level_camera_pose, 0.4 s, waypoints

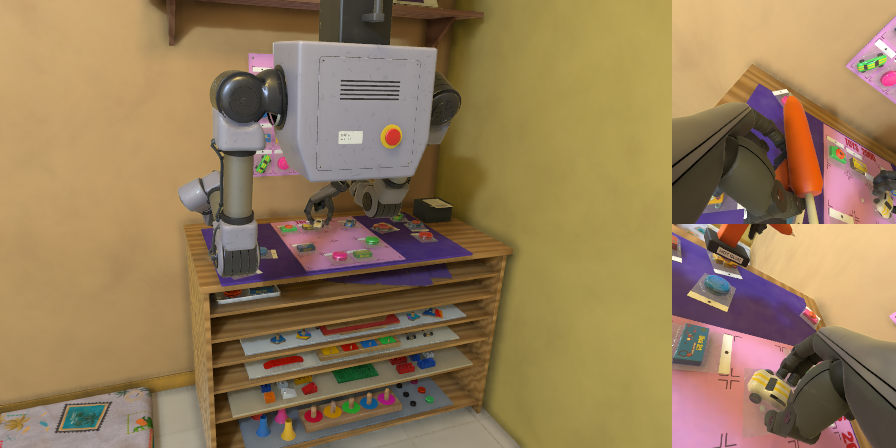R -35 549 1623, -1 100 1, -99 -1 15, 35, tips 15 22 124, 23 72 125, 5 72 124, -12 43 55, -28 40 51. L -288 483 1447, 75 46 48, 64 -34 -69, 29, tips 14 -16 125, 23 -74 126, 5 -44 63, -12 -43 55, -28 -40 51. Base. Camera 1357, 1 32 95, 100 -4 0
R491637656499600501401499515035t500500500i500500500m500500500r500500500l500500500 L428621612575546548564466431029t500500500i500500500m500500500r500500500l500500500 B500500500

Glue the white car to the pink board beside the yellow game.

R491640656500600500401500515020t501510498i499494499m500496499 L428621612575546548564466431013t502488499i499513497
